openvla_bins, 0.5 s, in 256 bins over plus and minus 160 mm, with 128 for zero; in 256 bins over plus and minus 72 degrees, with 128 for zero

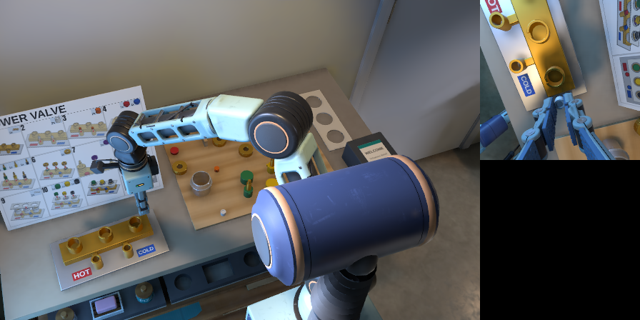R -245 112 1254, -4 61 79, -35 -75 56, 14. Base. Camera 1193, 5 -61 -79

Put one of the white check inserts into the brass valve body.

64 185 92 128 128 128 18 128 128 128
